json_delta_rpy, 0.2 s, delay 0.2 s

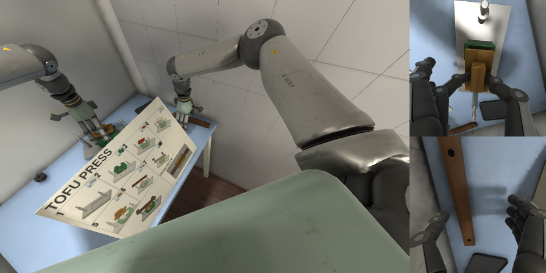R 628 -95 42, 0 0 -100, -75 66 0, 102, tips 0 -60 145, 23 59 147, 0 59 147, -23 59 147. L 648 311 113, -2 0 -100, 98 19 -2, 16, tips 0 18 144, 23 -78 145, 0 -16 146, -23 -85 142. Base. Camera 125 -22 608, 54 -18 -82, -32 -95 0

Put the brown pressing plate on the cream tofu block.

{"right": {"position": {"x": -0.1, "y": 0.7, "z": -7.8}}, "left": {"position": {"x": -0.1, "y": 0.6, "z": -8.7}, "grip": 0.01}}
